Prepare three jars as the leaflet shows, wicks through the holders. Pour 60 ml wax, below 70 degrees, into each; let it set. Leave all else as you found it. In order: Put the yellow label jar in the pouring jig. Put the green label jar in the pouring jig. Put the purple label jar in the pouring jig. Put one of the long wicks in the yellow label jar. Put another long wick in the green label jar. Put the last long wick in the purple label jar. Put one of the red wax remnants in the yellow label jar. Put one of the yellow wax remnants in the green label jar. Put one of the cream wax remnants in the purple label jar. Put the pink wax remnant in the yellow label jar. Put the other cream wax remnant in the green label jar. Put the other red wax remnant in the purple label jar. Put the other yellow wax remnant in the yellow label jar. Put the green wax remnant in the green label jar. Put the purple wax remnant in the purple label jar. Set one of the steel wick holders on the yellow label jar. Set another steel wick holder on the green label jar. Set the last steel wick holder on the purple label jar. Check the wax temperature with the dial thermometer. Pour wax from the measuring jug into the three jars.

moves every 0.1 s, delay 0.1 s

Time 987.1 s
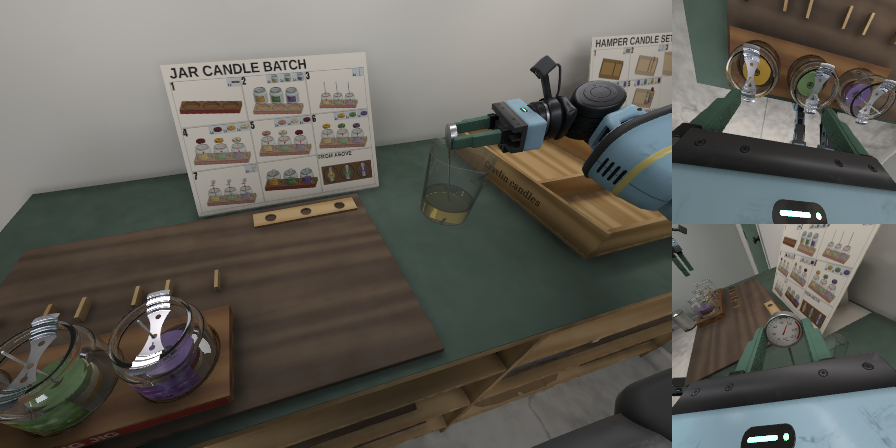C543 R554557372403525509509500600047e620559293 L409555275500600500596500527108e364529218 E484542

hold
hold
hold
hold
hold
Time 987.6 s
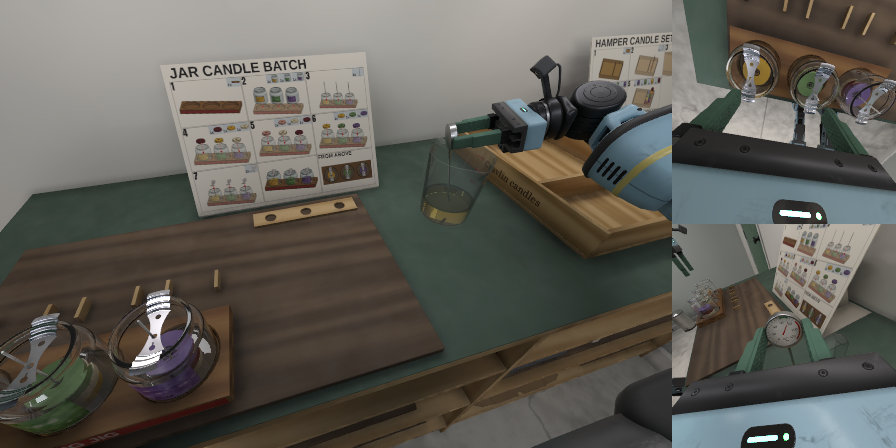C543 R554557372403525509509500600047e620559293 L409555275500600500596500527108e364529218 E484542

hold
hold
hold
hold
hold
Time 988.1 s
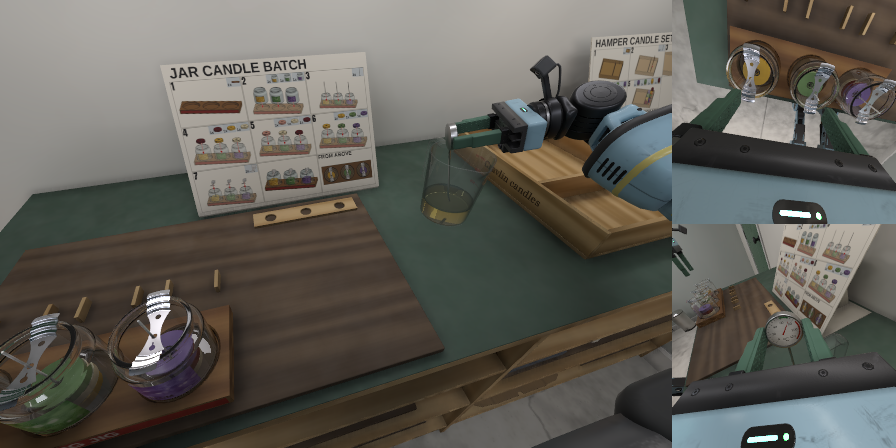C543 R554557372403525509509500600047e620559293 L409555275500600500596500527108e364529218 E484542

hold
hold
hold
hold
hold
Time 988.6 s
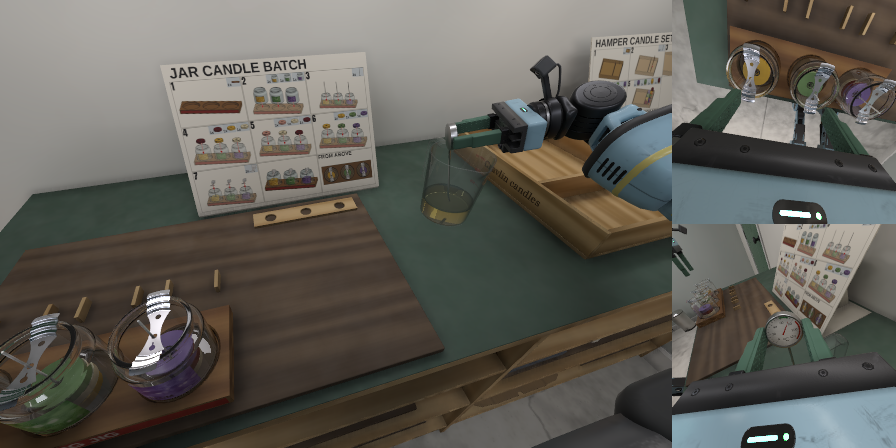C543 R554557372403525509509500600047e620559293 L409555275500600500596500527108e364529218 E484542

hold
hold
hold
hold
hold
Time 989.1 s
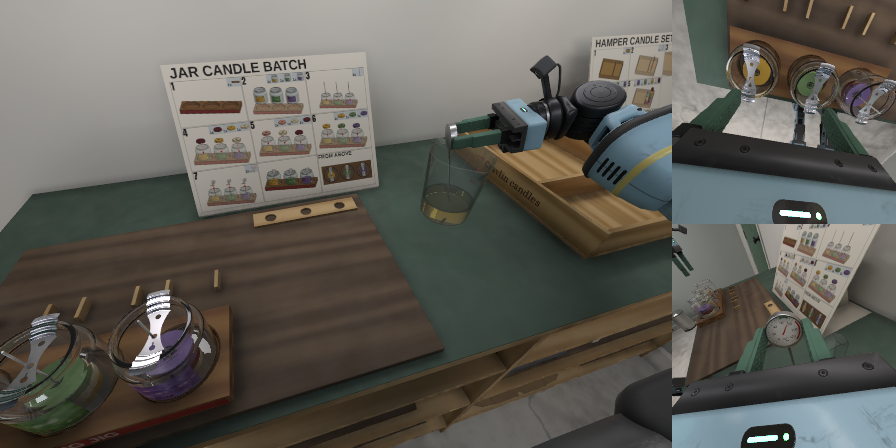C543 R554557372403525509509500600047e620559293 L409555275500600500596500527108e364529218 E484542

hold
hold
hold
hold
hold
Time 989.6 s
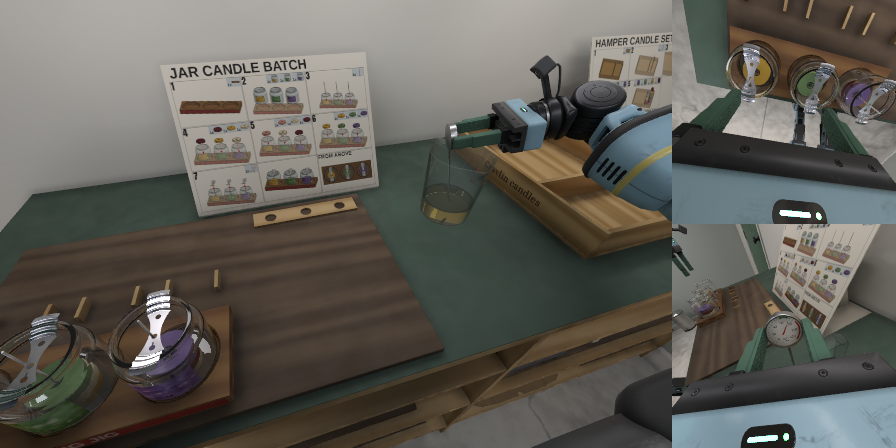C543 R554557372403525509509500600047e620559293 L409555275500600500596500527108e364529218 E484542

hold
hold
hold
hold
hold
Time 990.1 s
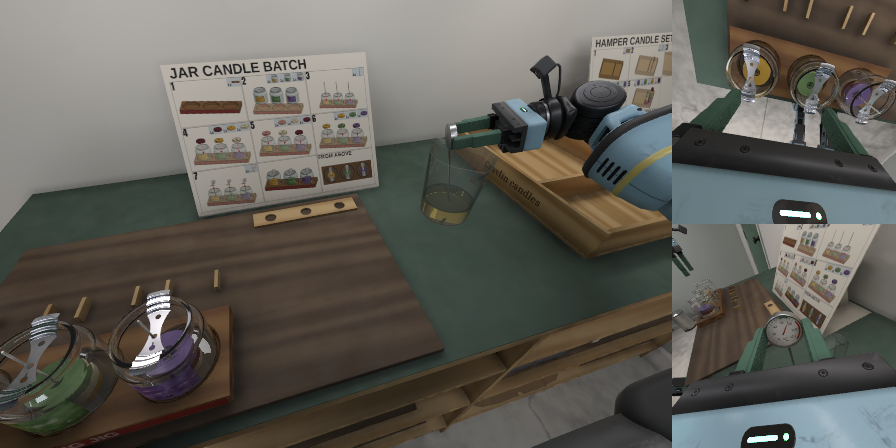C543 R554557372403525509509500600047e620559293 L409555275500600500596500527108e364529218 E484542

hold
hold
hold
hold
hold
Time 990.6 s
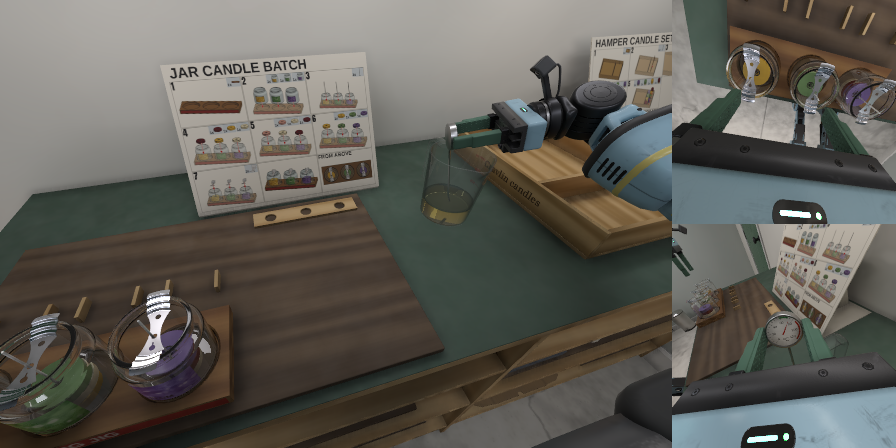C543 R554557372403525509509500600047e620559293 L409555275500600500596500527108e364529218 E484542

hold
hold
hold
hold
hold
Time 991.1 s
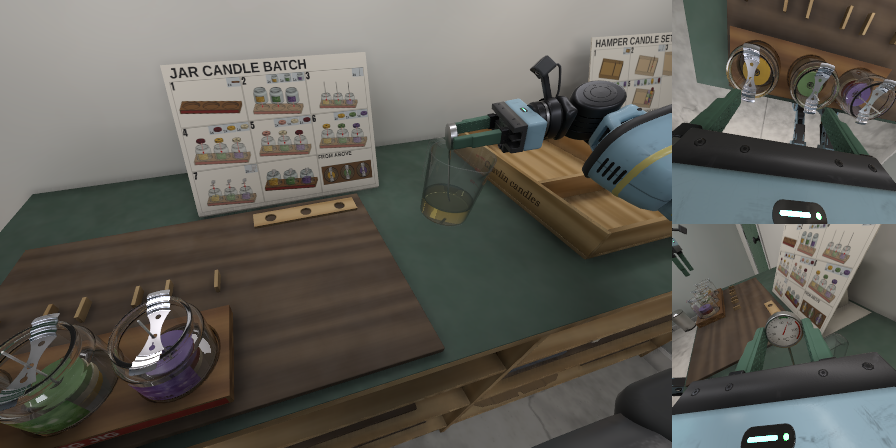C543 R554557372403525509509500600047e620559293 L409555275500600500596500527108e364529218 E484542

hold
hold
hold
hold
hold
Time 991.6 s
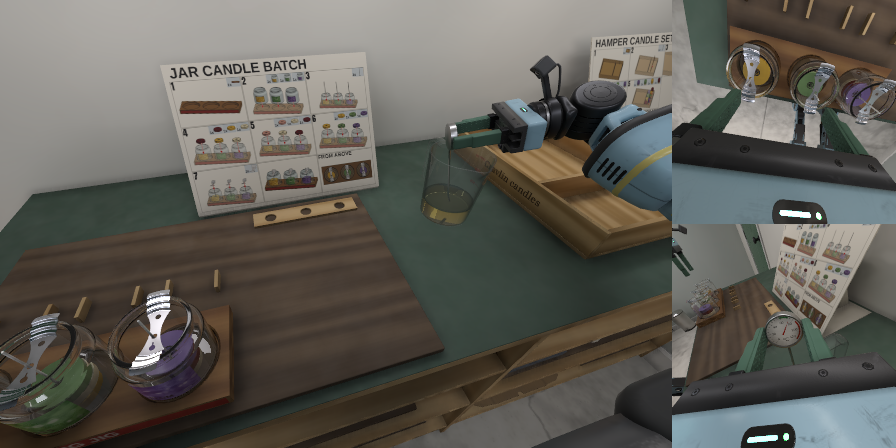C543 R554557372403525509509500600047e620559293 L409555275500600500596500527108e364529218 E484542

hold
hold
hold
hold
hold
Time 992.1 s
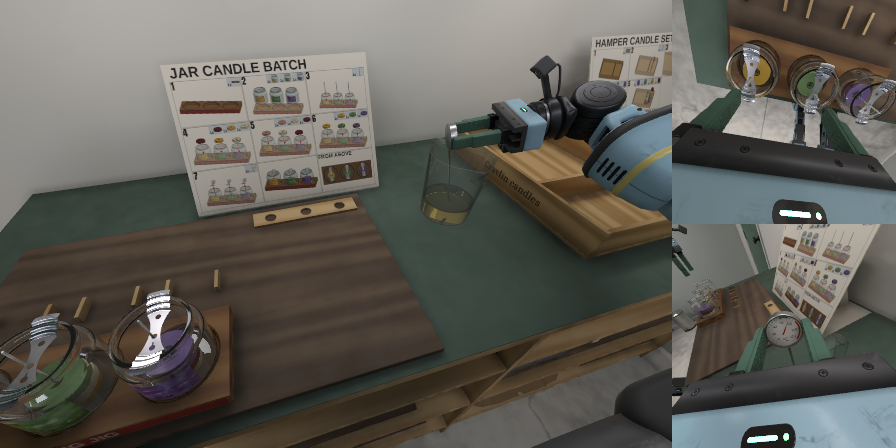C543 R554557372403525509509500600047e620559293 L409555275500600500596500527108e364529218 E484542

hold
hold
hold
hold
hold
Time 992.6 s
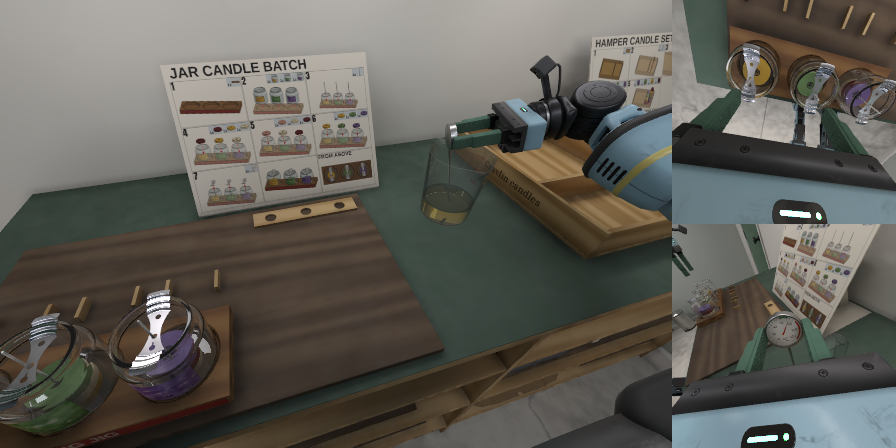C543 R554557372403525509509500600047e620559293 L409555275500600500596500527108e364529218 E484542

hold
hold
hold
hold
hold
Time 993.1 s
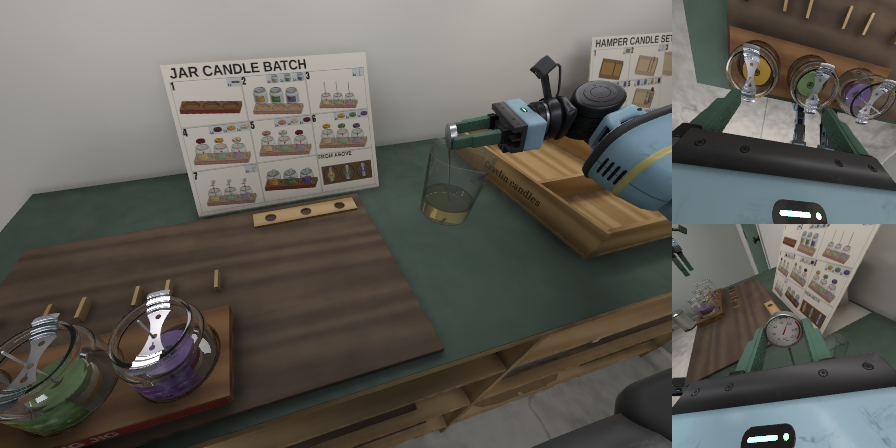C543 R554557372403525509509500600047e620559293 L409555275500600500596500527108e364529218 E484542

hold
hold
hold
hold
hold
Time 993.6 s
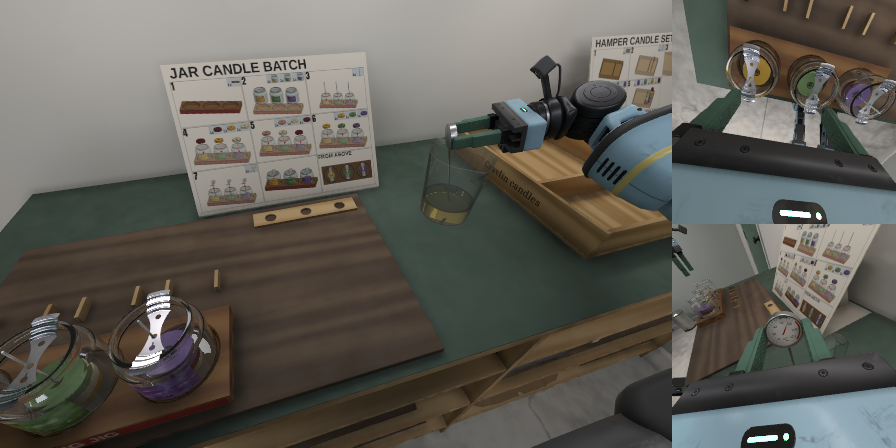C543 R554557372403525509509500600047e620559293 L409555275500600500596500527108e364529218 E484542

hold
hold
hold
hold
hold
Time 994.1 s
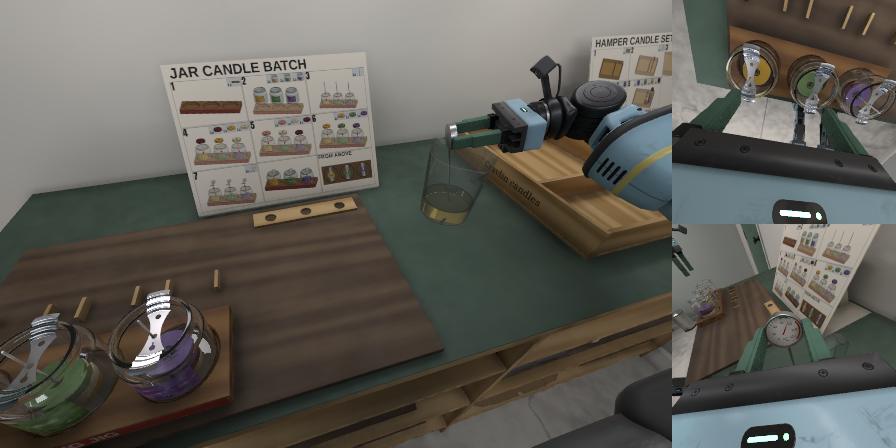C543 R554557372403525509509500600047e620559293 L409555275500600500596500527108e364529218 E484542

hold
hold
hold
hold
hold
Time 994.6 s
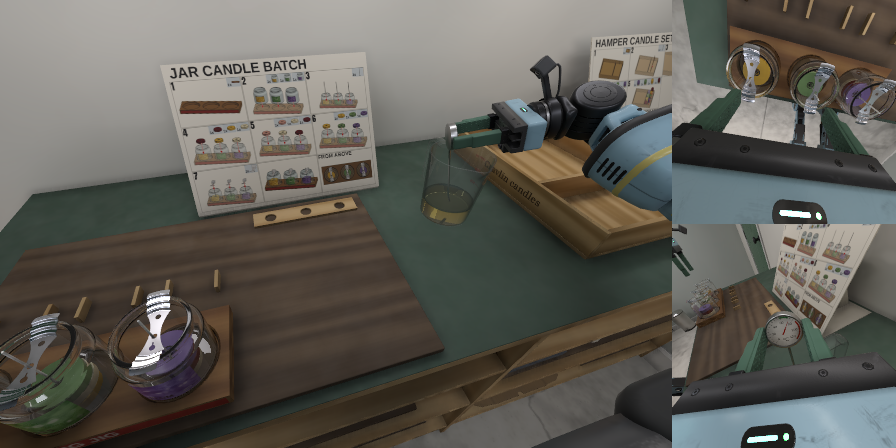C543 R554557372403525509509500600047e620559293 L409555275500600500596500527108e364529218 E484542

hold
hold
hold
hold
hold
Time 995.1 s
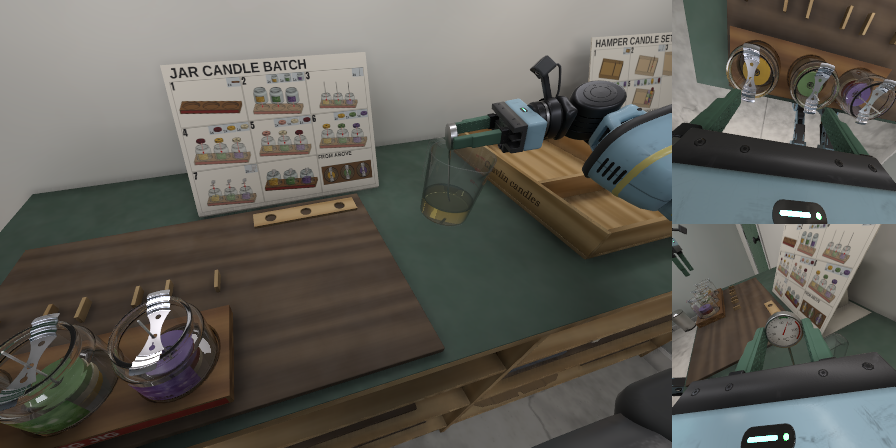C543 R554557372403525509509500600047e620559293 L409555275500600500596500527108e364529218 E484542

hold
hold
hold
hold
hold
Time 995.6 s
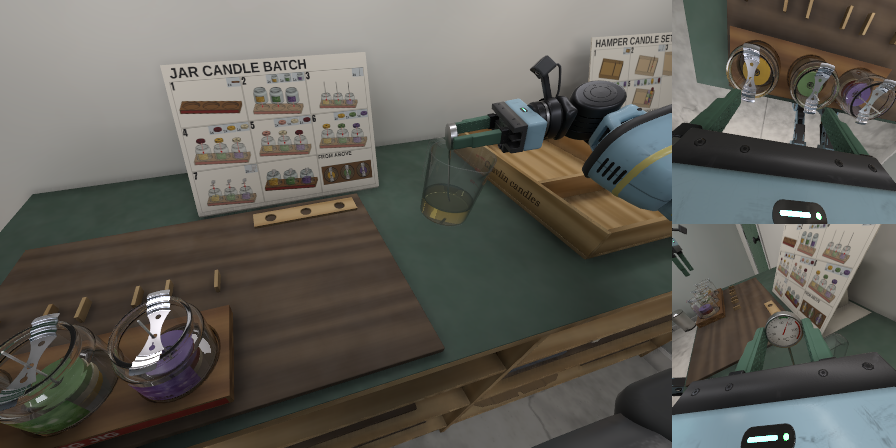C543 R554557372403525509509500600047e620559293 L409555275500600500596500527108e364529218 E484542

hold
hold
hold
hold
hold
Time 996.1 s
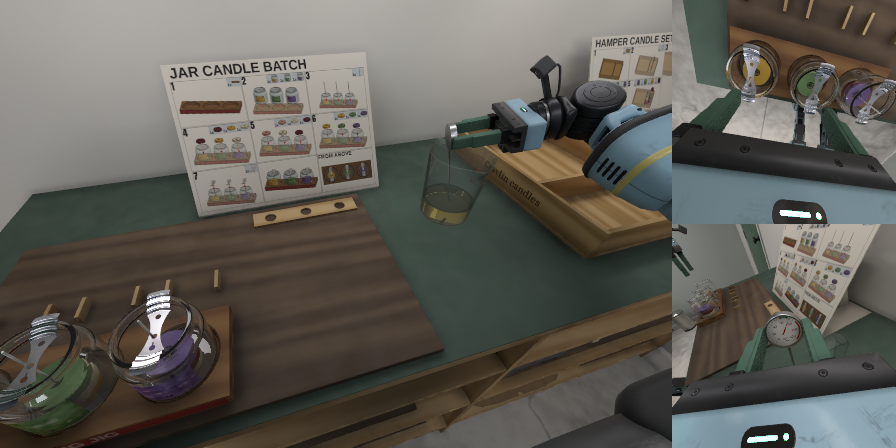C543 R554557372403525509509500600047e620559293 L409555275500600500596500527108e364529218 E484542

hold
hold
hold
hold
hold
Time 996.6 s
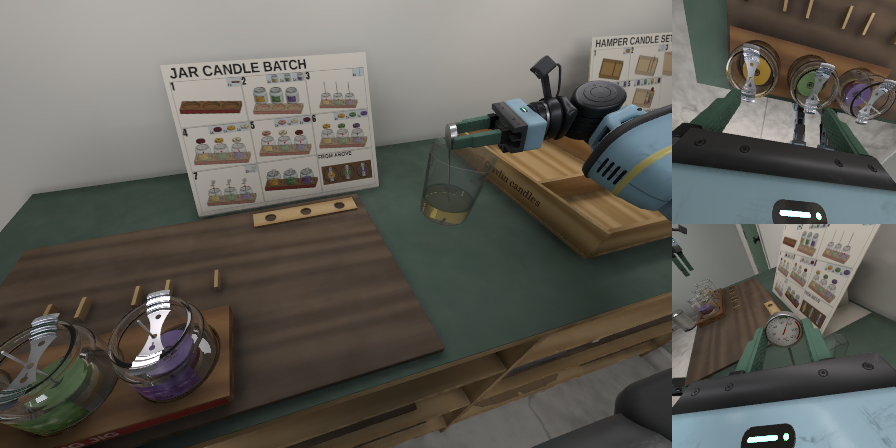C543 R554557372403525509509500600047e620559293 L409555275500600500596500527108e364529218 E484542

hold
hold
hold
hold
hold
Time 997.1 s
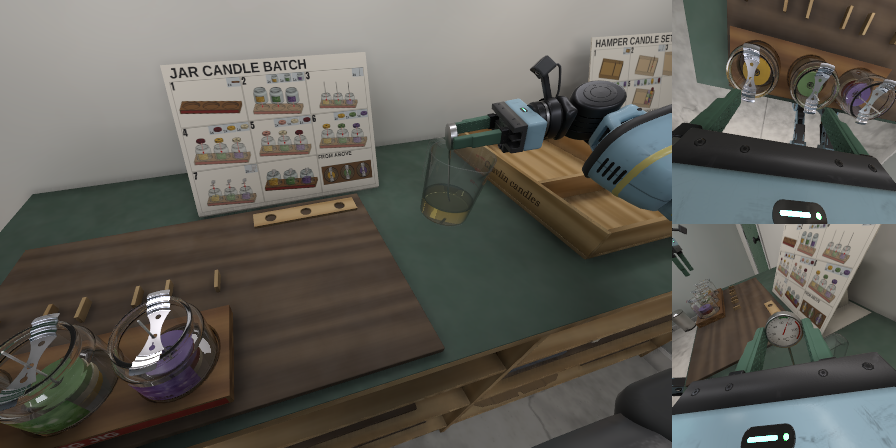C543 R554557372403525509509500600047e620559293 L409555275500600500596500527108e364529218 E484542

hold
hold
hold
hold
hold
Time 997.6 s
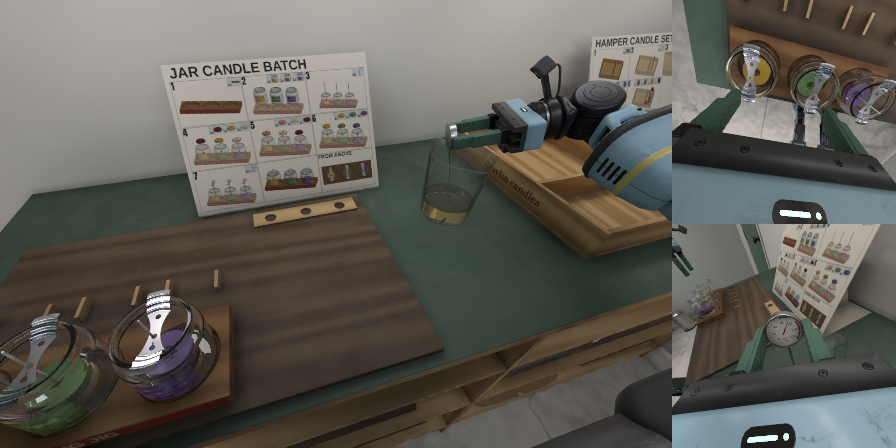C543 R554557372403525509509500600047e620559293 L409555275500600500596500527108e364529218 E484542

hold
hold
hold
hold
hold
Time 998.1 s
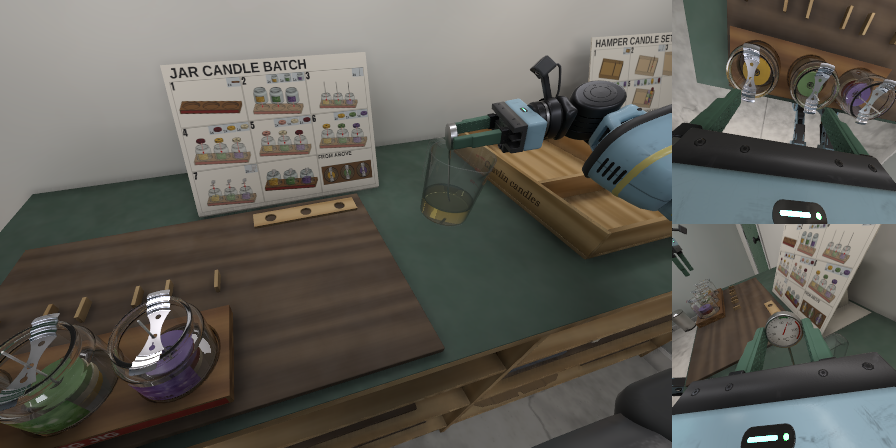C543 R554557372403525509509500600047e620559293 L409555275500600500596500527108e364529218 E484542

hold
hold
hold
hold
hold
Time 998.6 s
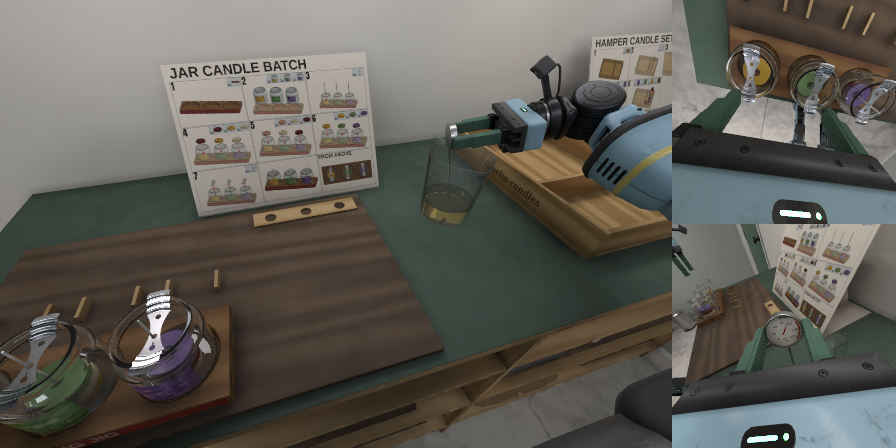C543 R554557372403525509509500600047e620559293 L409555275500600500596500527108e364529218 E484542

hold
hold
hold
hold
hold
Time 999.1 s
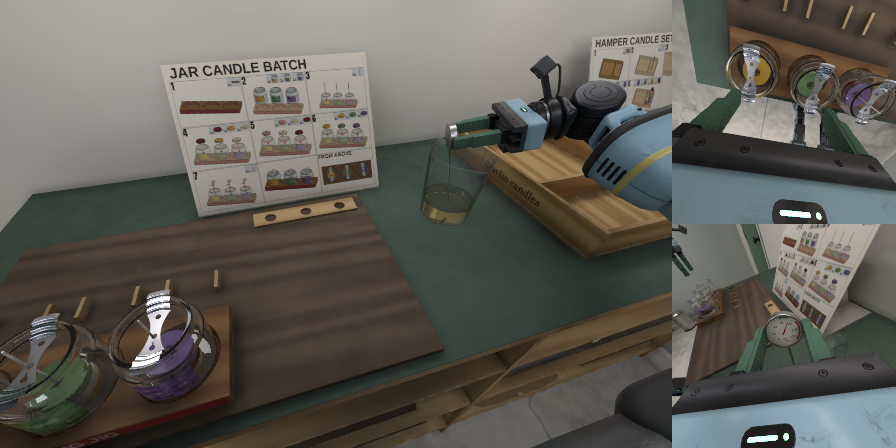C543 R554557372403525509509500600047e620559293 L409555275500600500596500527108e364529218 E484542

hold
hold
hold
hold
hold
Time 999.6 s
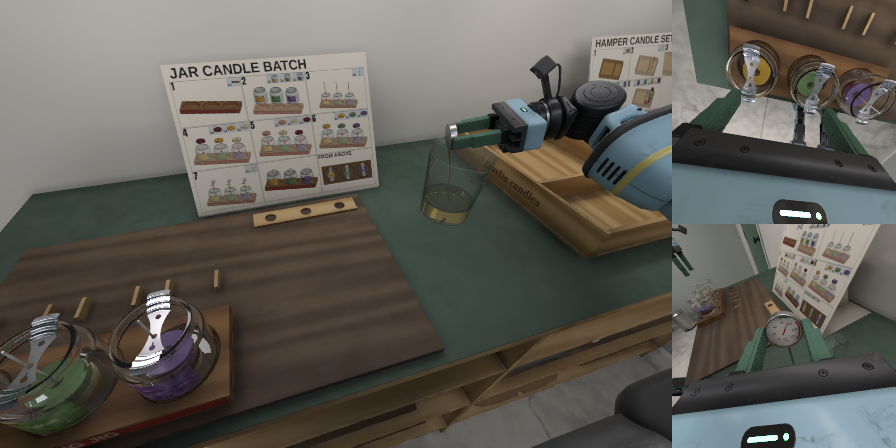C543 R554557372403525509509500600047e620559293 L409555275500600500596500527108e364529218 E484542

hold
hold
hold
hold
hold
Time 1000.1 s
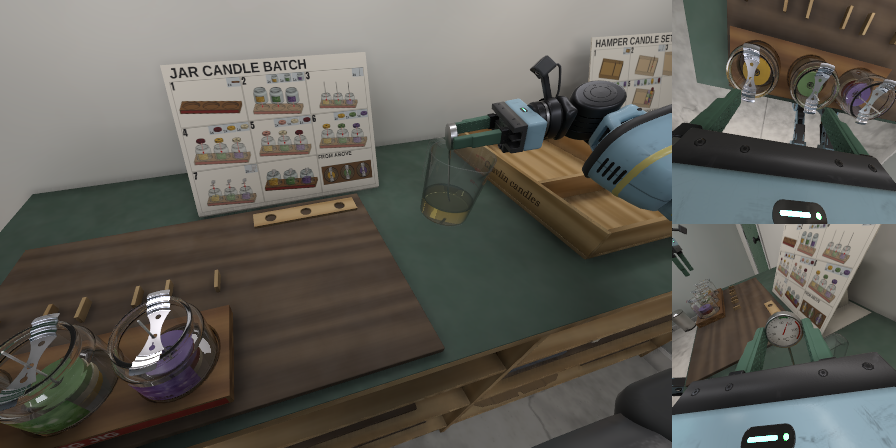C543 R554557372403525509509500600047e620559293 L409555275500600500596500527108e364529218 E484542

hold
hold
hold
hold
hold
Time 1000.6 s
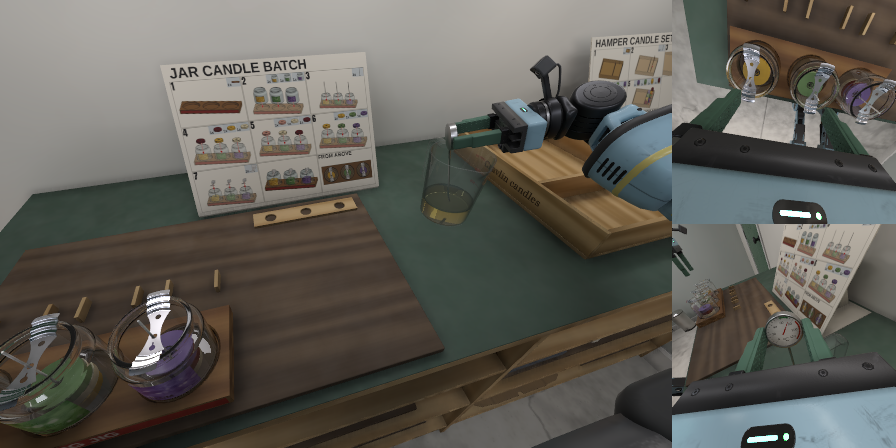C543 R554557372403525509509500600047e620559293 L409555275500600500596500527108e364529218 E484542

hold
hold
hold
hold
hold
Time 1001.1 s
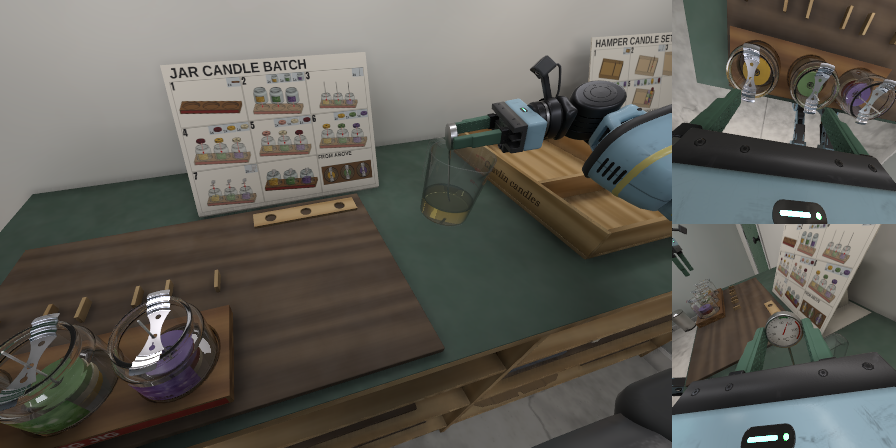C543 R554557372403525509509500600047e620559293 L409555275500600500596500527108e364529218 E484542

hold
hold
hold
hold
hold
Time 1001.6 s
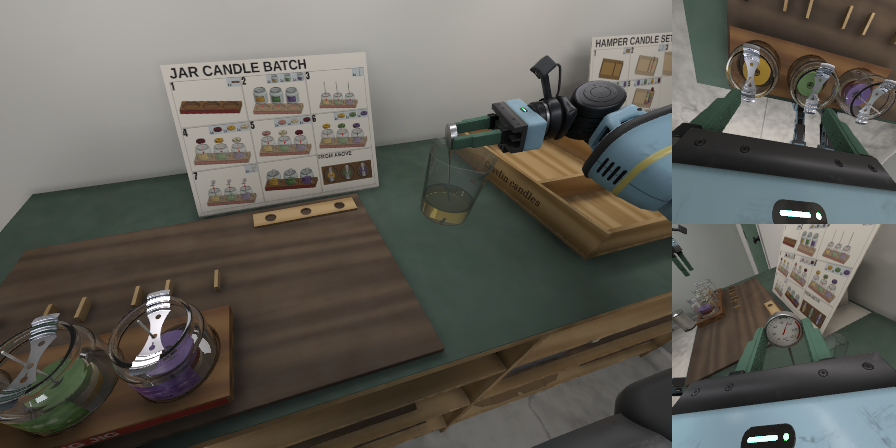C543 R554557372403525509509500600047e620559293 L409555275500600500596500527108e364529218 E484542

hold
hold
hold
hold
hold
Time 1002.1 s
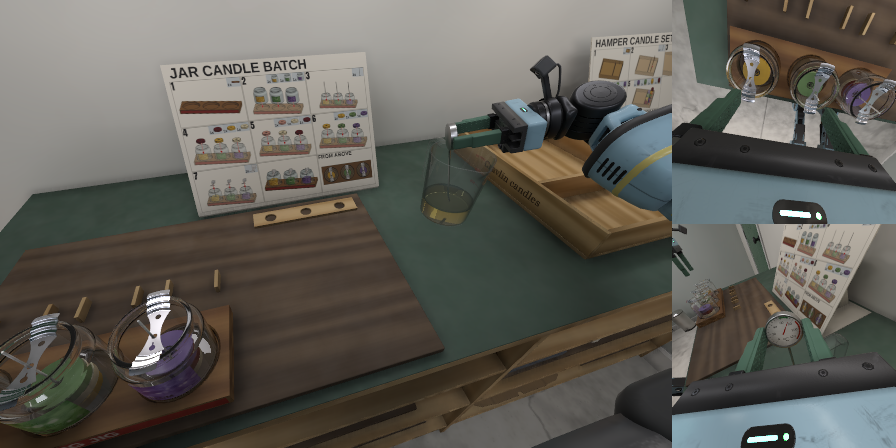C543 R554557372403525509509500600047e620559293 L409555275500600500596500527108e364529218 E484542

hold
hold
hold
hold
hold
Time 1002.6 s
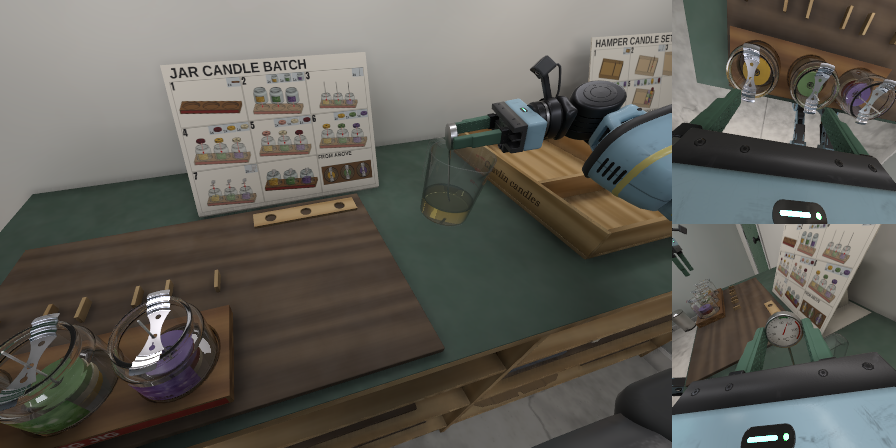C543 R554557372403525509509500600047e620559293 L409555275500600500596500527108e364529218 E484542

hold
hold
hold
hold
hold
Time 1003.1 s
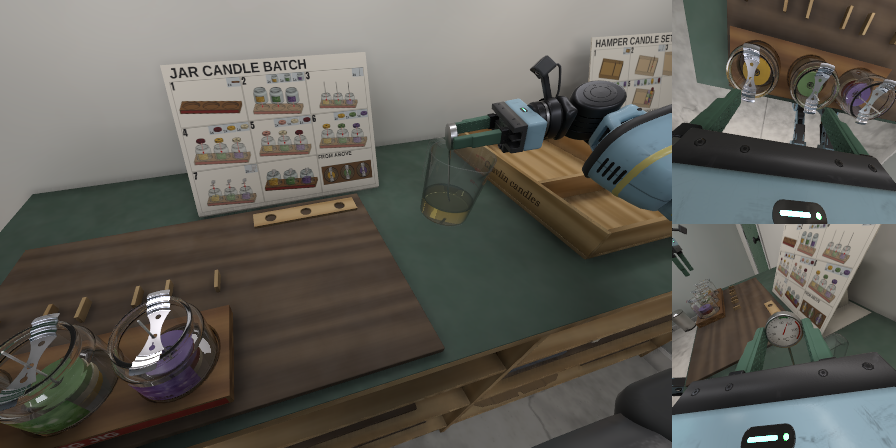C543 R554557372403525509509500600047e620559293 L409555275500600500596500527108e364529218 E484542

hold
hold
hold
hold
hold
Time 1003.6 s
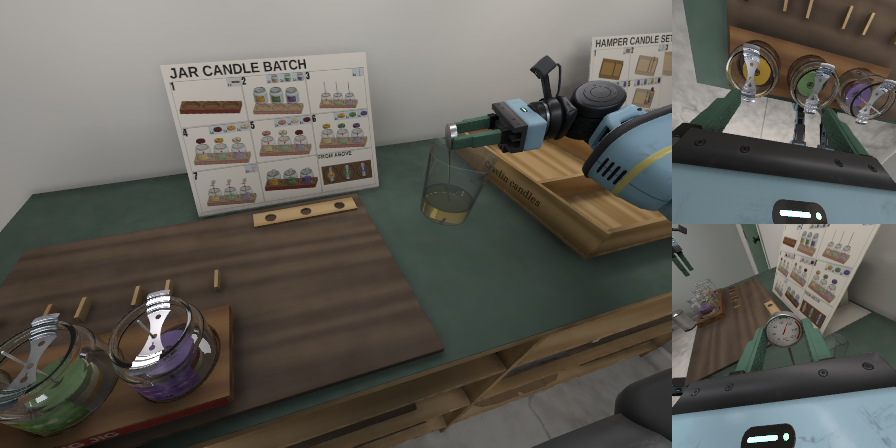C543 R554557372403525509509500600047e620559293 L409555275500600500596500527108e364529218 E484542

hold
hold
hold
hold
hold
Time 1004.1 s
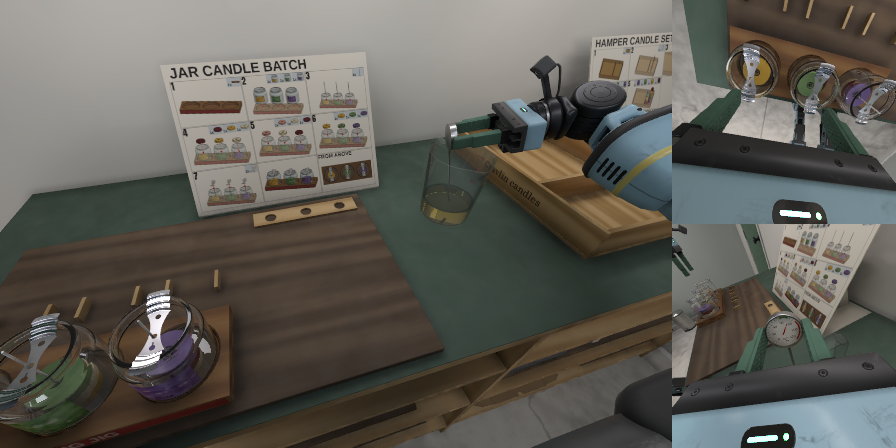C543 R554557372403525509509500600047e620559293 L409555275500600500596500527108e364529218 E484542

hold
hold
hold
hold
hold
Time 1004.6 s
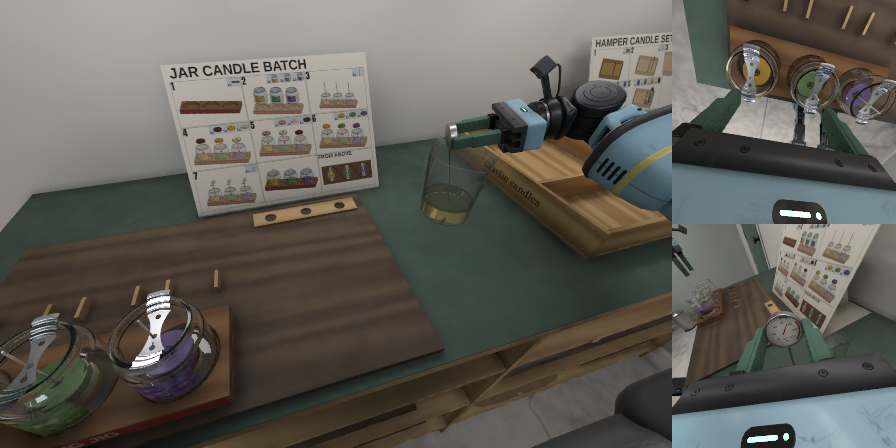C543 R554557372403525509509500600047e620559293 L409555275500600500596500527108e364529218 E484542

hold
hold
hold
hold
hold
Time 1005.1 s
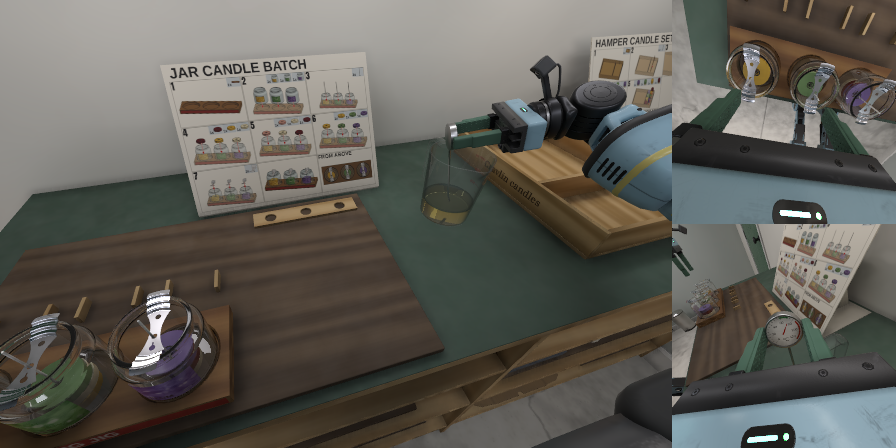C543 R554557372403525509509500600047e620559293 L409555275500600500596500527108e364529218 E484542

hold
hold
hold
hold
hold
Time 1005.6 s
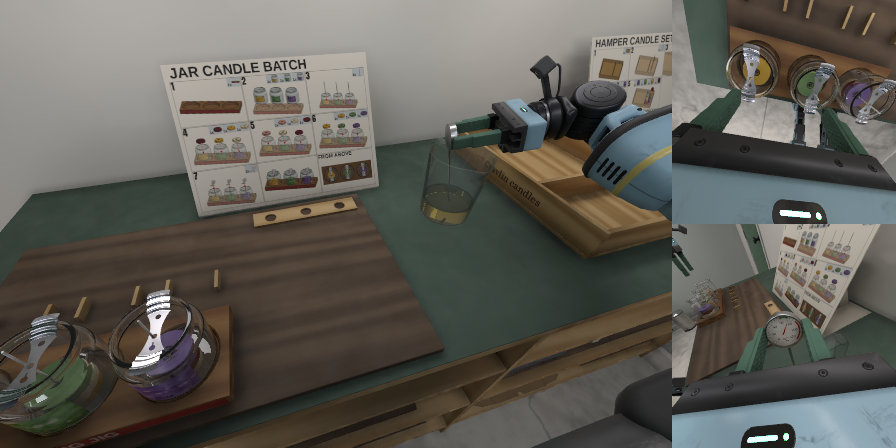C543 R554557372403525509509500600047e620559293 L409555275500600500596500527108e364529218 E484542

hold
hold
hold
hold
hold
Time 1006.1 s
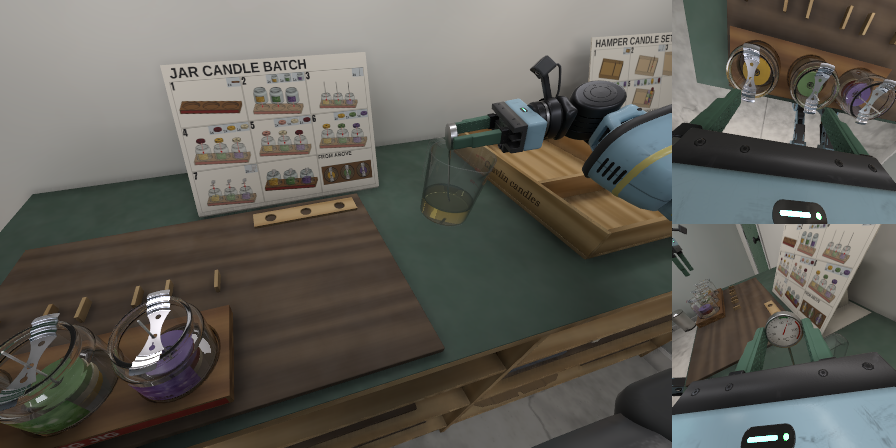C543 R554557372403525509509500600047e620559293 L409555275500600500596500527108e364529218 E484542

hold
hold
hold
hold
hold
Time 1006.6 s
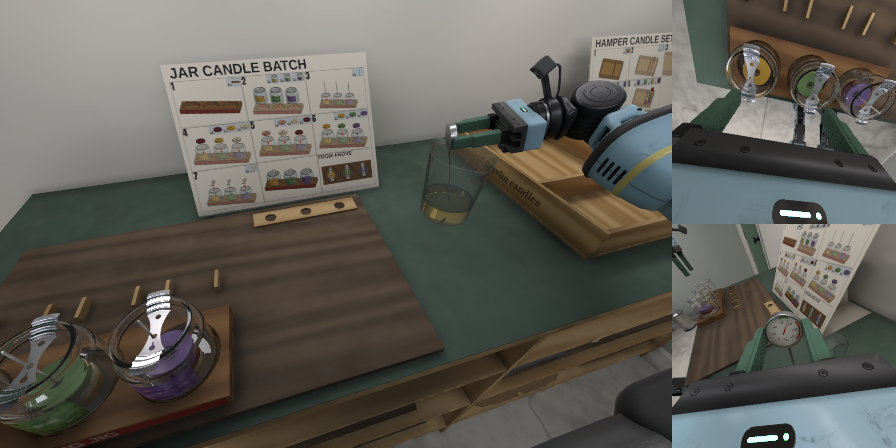C543 R554557372403525509509500600047e620559293 L409555275500600500596500527108e364529218 E484542

hold
hold
hold
hold
hold
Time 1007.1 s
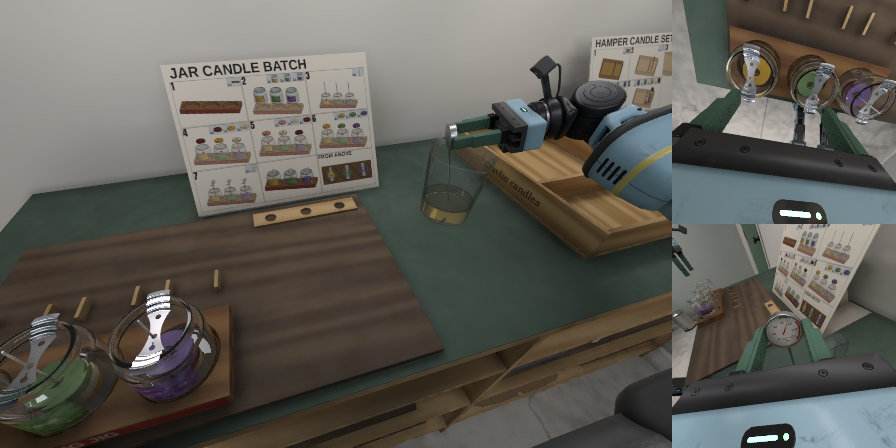C543 R554557372403525509509500600047e620559293 L409555275500600500596500527108e364529218 E484542

hold
hold
hold
hold
hold
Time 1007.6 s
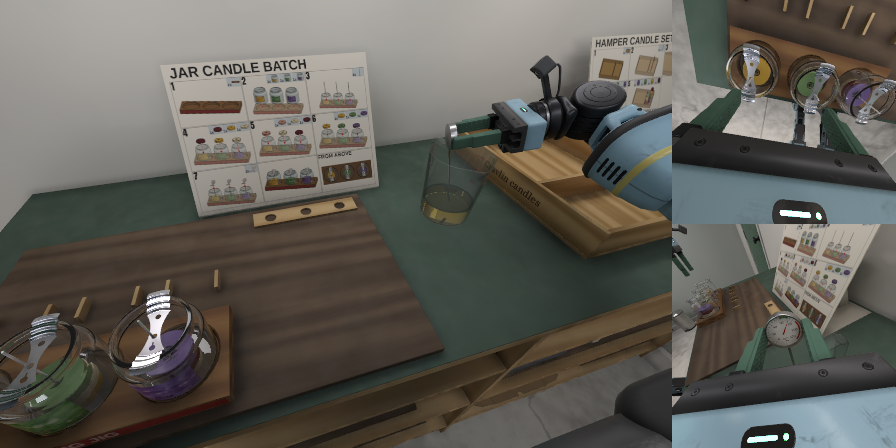C543 R554557372403525509509500600047e620559293 L409555275500600500596500527108e364529218 E484542

hold
hold
hold
hold
hold
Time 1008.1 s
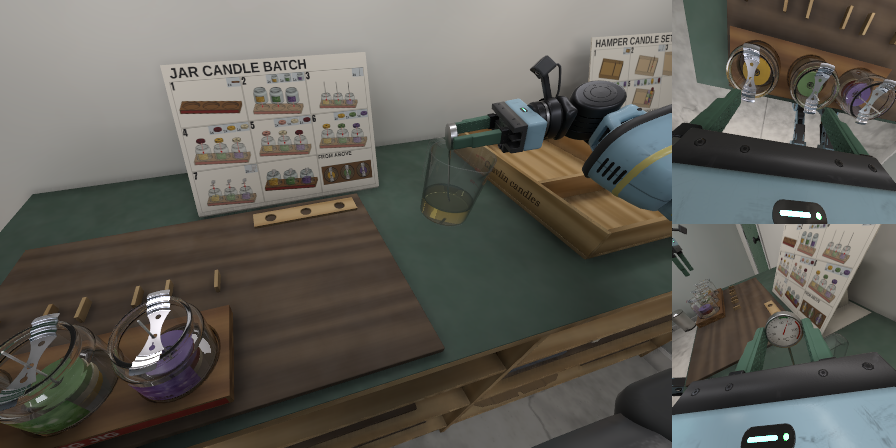C543 R554557372403525509509500600047e620559293 L409555275500600500596500527108e364529218 E484542

hold
hold
hold
hold
hold
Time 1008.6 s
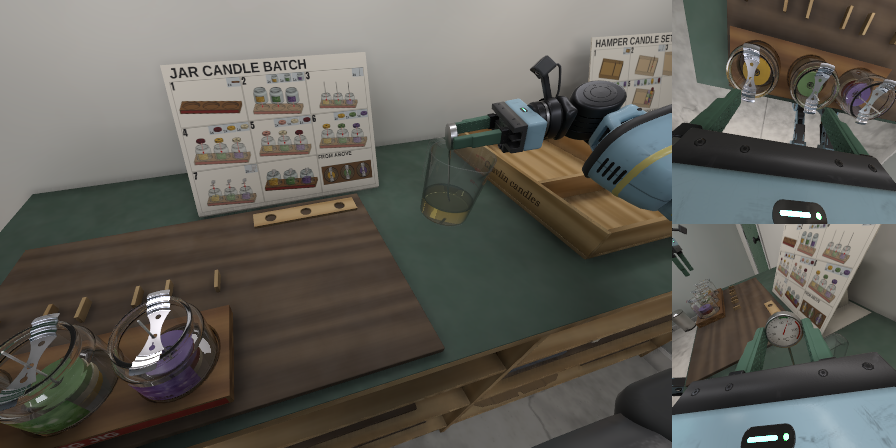C543 R554557372403525509509500600047e620559293 L409555275500600500596500527108e364529218 E484542

hold
hold
hold
hold
hold
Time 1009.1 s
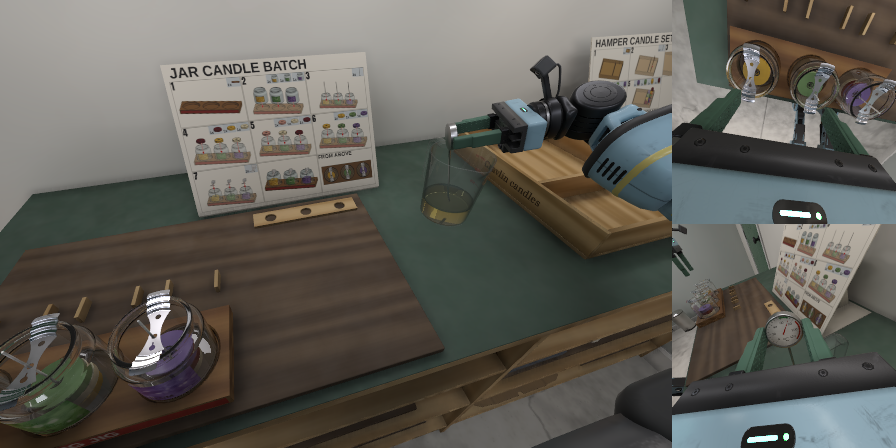C543 R554557372403525509509500600047e620559293 L409555275500600500596500527108e364529218 E484542

hold
hold
hold
hold
hold
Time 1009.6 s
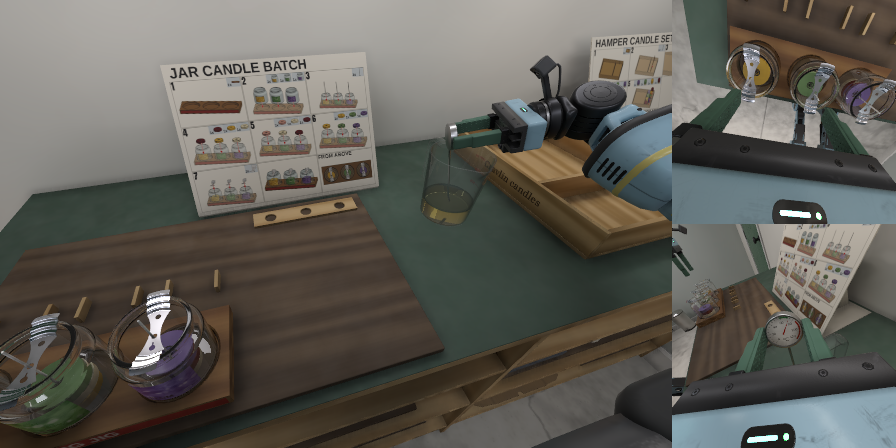C543 R554557372403525509509500600047e620559293 L409555275500600500596500527108e364529218 E484542

hold
hold
hold
hold
hold
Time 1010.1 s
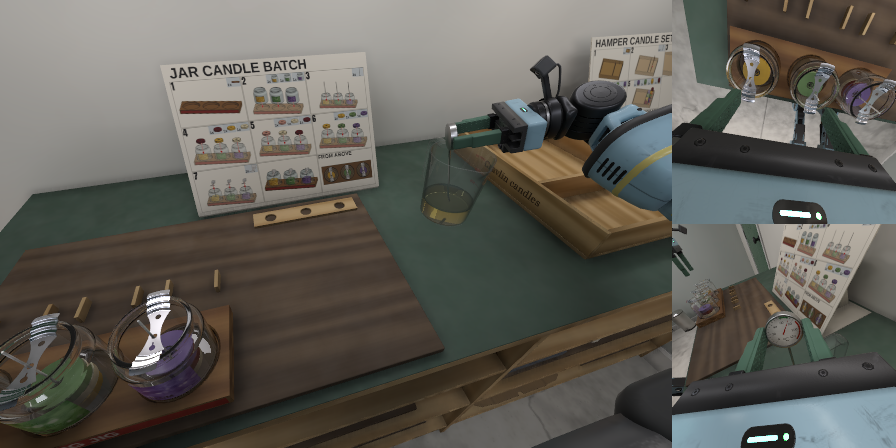C543 R554557372403525509509500600047e620559293 L409555275500600500596500527108e364529218 E484542

hold
hold
hold
hold
hold
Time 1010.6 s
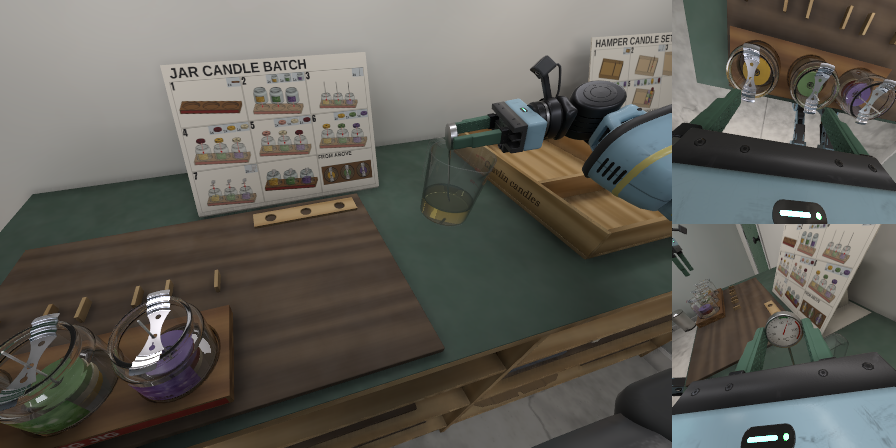C543 R554557372403525509509500600047e620559293 L409555275500600500596500527108e364529218 E484542

hold
hold
hold
hold
hold
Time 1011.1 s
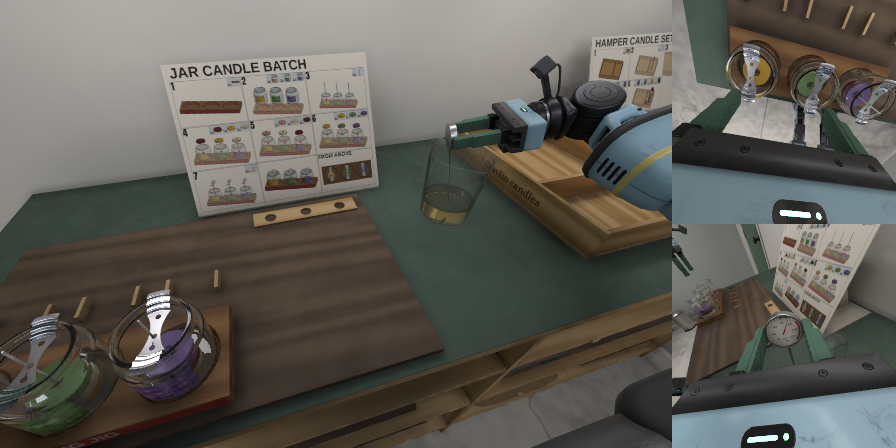C543 R554557372403525509509500600047e620559293 L409555275500600500596500527108e364529218 E484542

hold
hold
hold
hold
hold
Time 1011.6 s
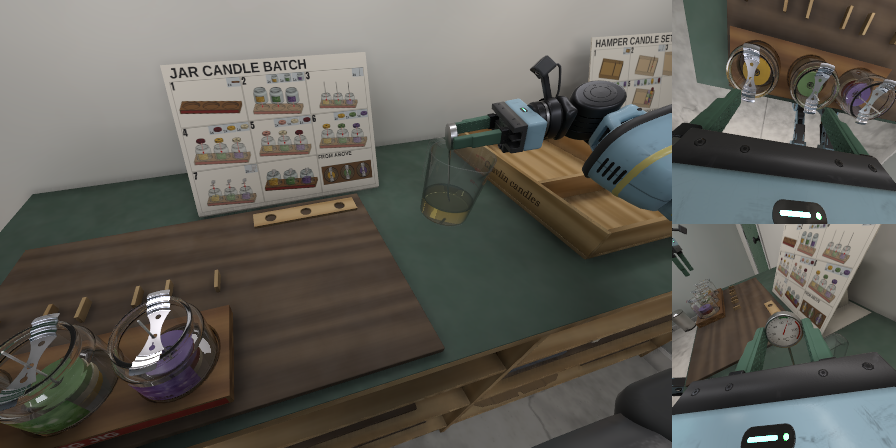C543 R554557372403525509509500600047e620559293 L409555275500600500596500527108e364529218 E484542

hold
hold
hold
hold
hold
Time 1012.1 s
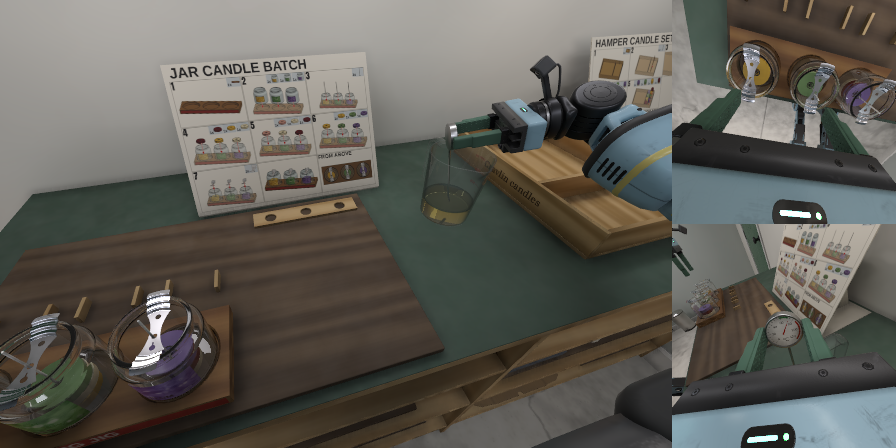C543 R554557372403525509509500600047e620559293 L409555275500600500596500527108e364529218 E484542

hold
hold
hold
hold
hold
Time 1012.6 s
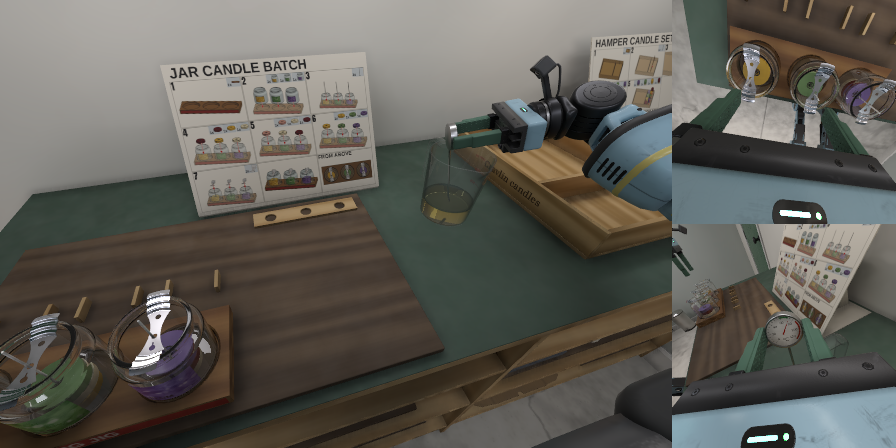C543 R554557372403525509509500600047e620559293 L409555275500600500596500527108e364529218 E484542

hold
hold
hold
hold
hold
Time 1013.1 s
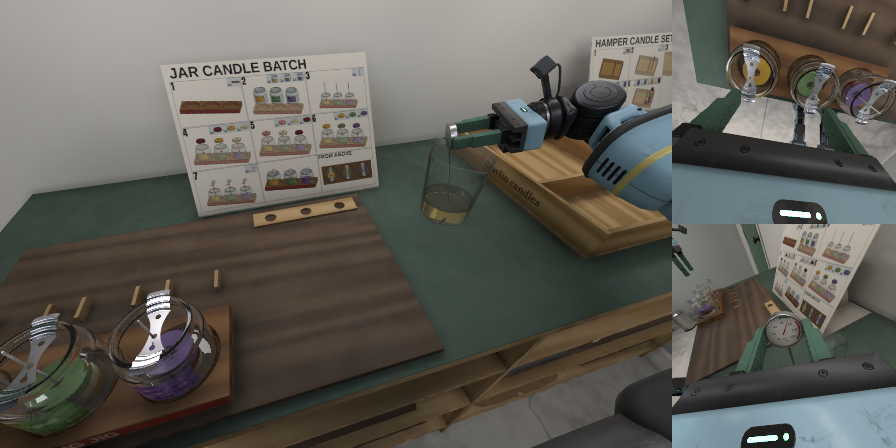C543 R554557372403525509509500600047e620559293 L409555275500600500596500527108e364529218 E484542

hold
hold
hold
hold
hold
